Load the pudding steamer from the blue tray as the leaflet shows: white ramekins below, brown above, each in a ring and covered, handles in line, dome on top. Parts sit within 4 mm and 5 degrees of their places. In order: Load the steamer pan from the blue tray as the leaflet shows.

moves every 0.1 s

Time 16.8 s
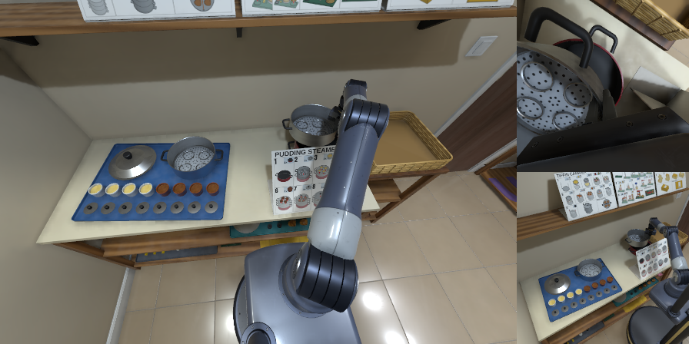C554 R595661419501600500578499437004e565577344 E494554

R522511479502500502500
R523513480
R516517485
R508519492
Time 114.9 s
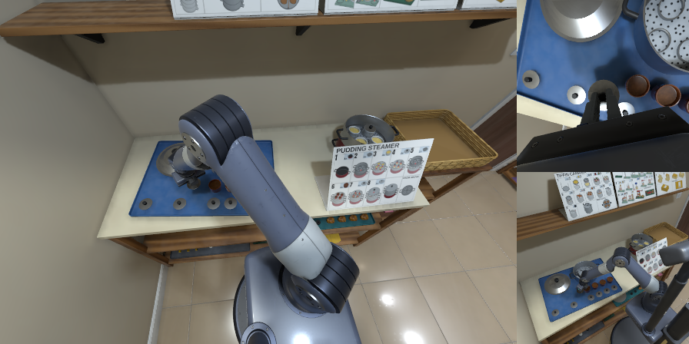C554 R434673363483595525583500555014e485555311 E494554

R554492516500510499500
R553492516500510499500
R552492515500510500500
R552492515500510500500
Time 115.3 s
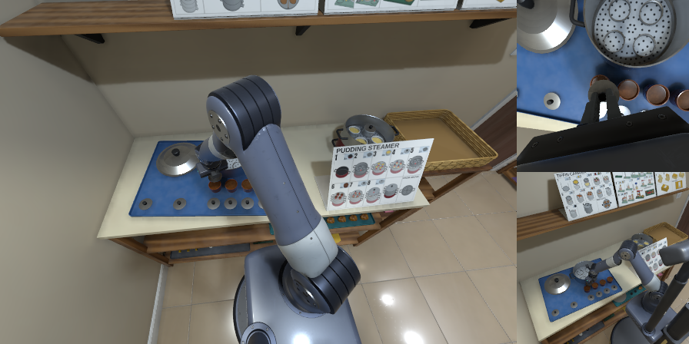C554 R457670370487596527591500542014e496548314 E494554

R553492516500510500500
R554493516500510499500
R553492516500509499500
R552492516500509500500
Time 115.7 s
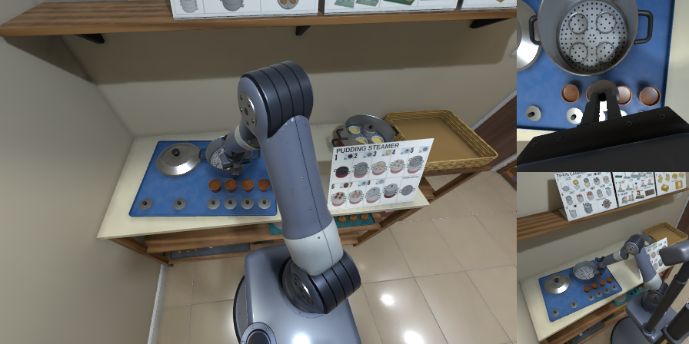C554 R480667377491596528596500529014e508544316 E494554

R552492515500510500500
R552492516501510499500
R553493515501510499500
R554493515500510500500
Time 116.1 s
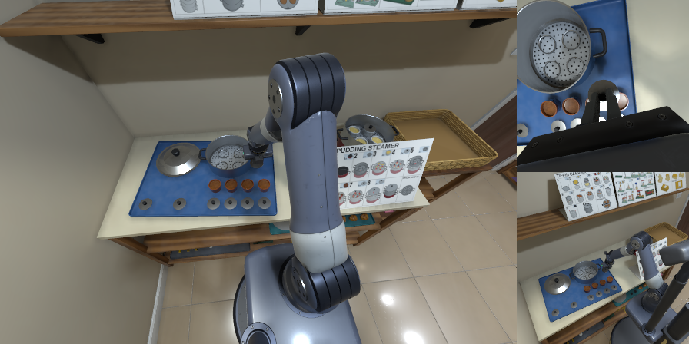C554 R503664384496596529599500514014e519541318 E494554

R553492516500509500500
R552492516500509499500
R553492516500510499500
R553492515500510500500
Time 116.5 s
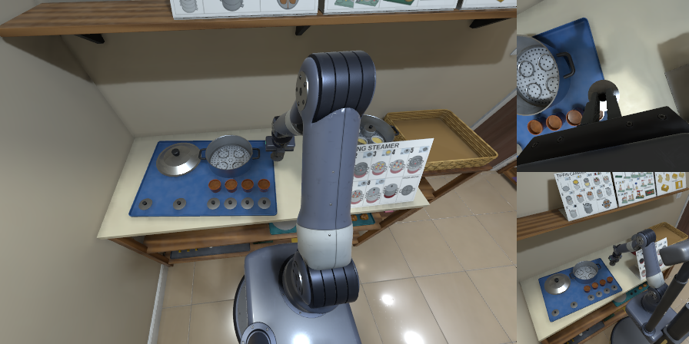C554 R526661391500596529600500500014e530541319 E494554

R553492515500510500500
R552493515500510499500
R552493515500510499500
R553492516501510500500
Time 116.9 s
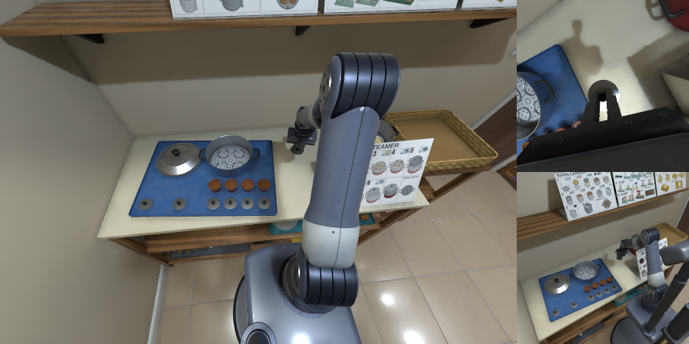C554 R548658398504596529599500485014e540542321 E494554

R552492515501509500500
R552492515500509499500
R552492515500510499500
R553493515500510500500
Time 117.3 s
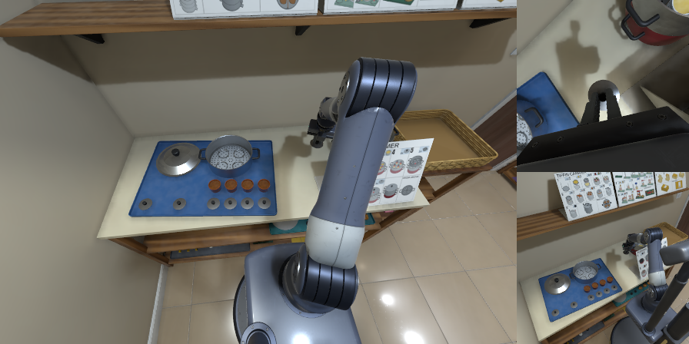C554 R571655405509596528596500471014e549545324 E494554

R553493516501510500500
R553494516500510499500
R552495515500509499500
R552497515501509500500
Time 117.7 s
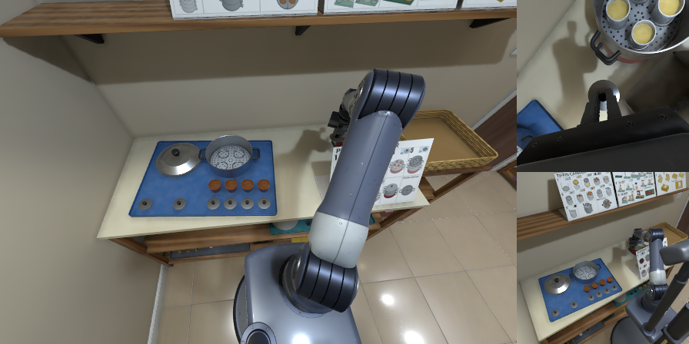C554 R594653412512596526591500458014e559552329 E494554

R552499515501510500500
R553500515500510499500
R551501514500509499500
R550501514501509500500
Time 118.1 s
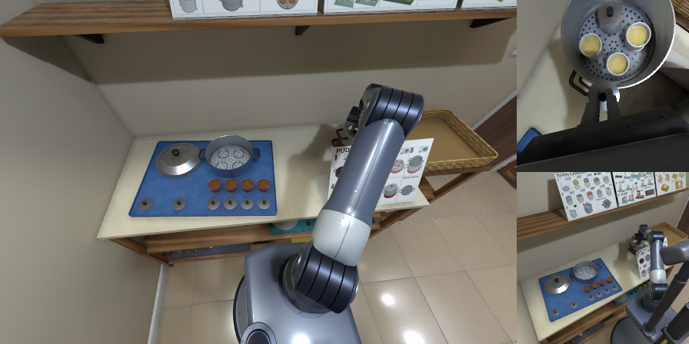C554 R617653419516596524583500445014e570564334 E494554

R544500512501508500500
R535500510500507499500
R523500507500505499500
R514499503
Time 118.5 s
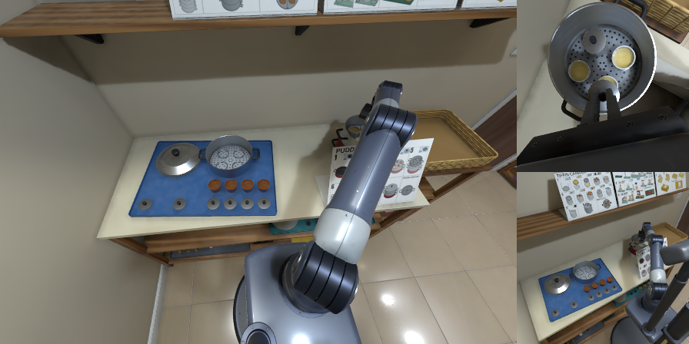C554 R630654423518596522578500437014e578577338 E494554

R507498500
hold
R499499500
hold
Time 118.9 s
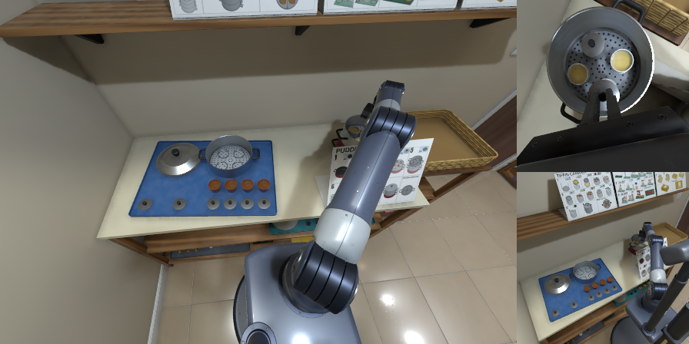C554 R631654423519596523578500437014e579579339 E494554

hold
R499503499
R500508499
R500517500
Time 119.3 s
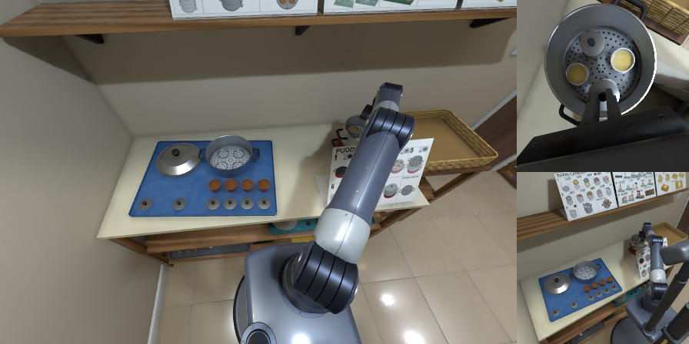C554 R632656423519596523578500438014e579580339 E494554

R500524500
R499526499501501500500
R499523499
R499517499500500500500
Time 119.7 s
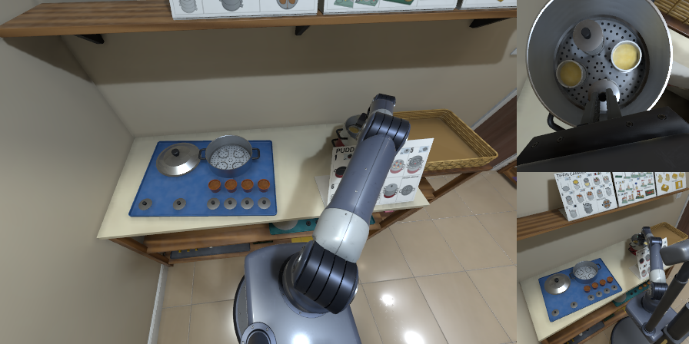C554 R631668424519596523578500437014e580584341 E494554

R500511499
R500505499
R500503498500500500515
hold
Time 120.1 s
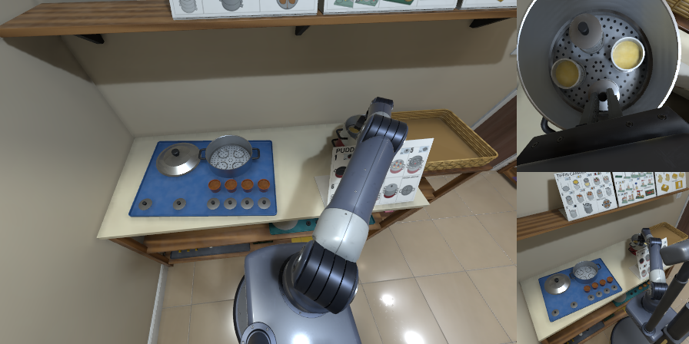C554 R632670424519596523578500437021e580587341 E494554

hold
R499499499
hold
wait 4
R499499498
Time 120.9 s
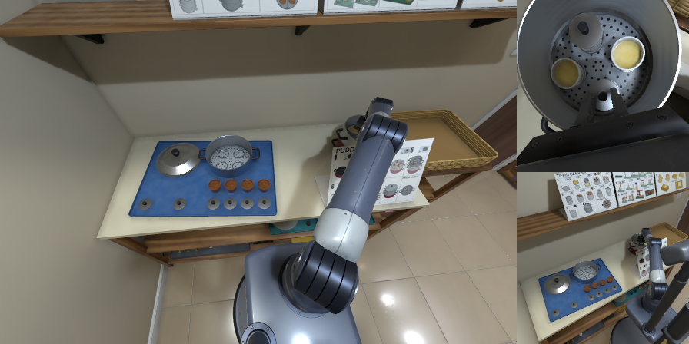C554 R631670424519596523578500437029e580587341 E494554

R498499498
hold
hold
hold
R500493499
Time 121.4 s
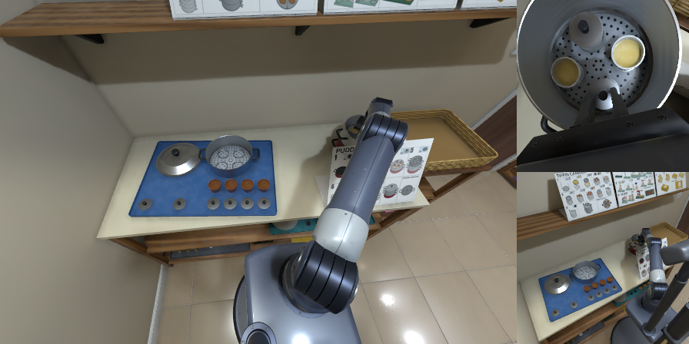C554 R631670423518596522578500437029e580586341 E494554

R500487499
R499476498
R496468498500498500505
R489466496500496500500
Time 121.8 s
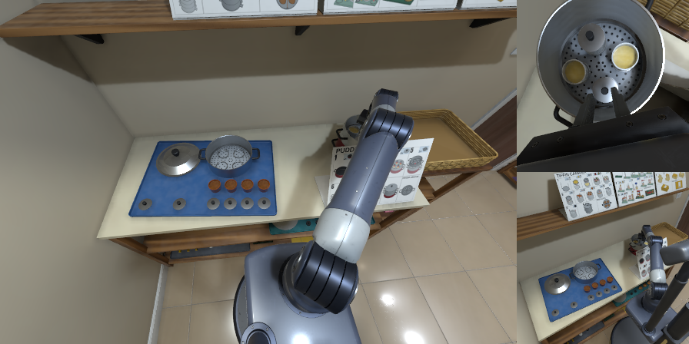C554 R630659423518596523579500439034e579581340 E494554

R480473493500494500500
R467482490500493500500
R455490487500491500500
R448496485500490500500
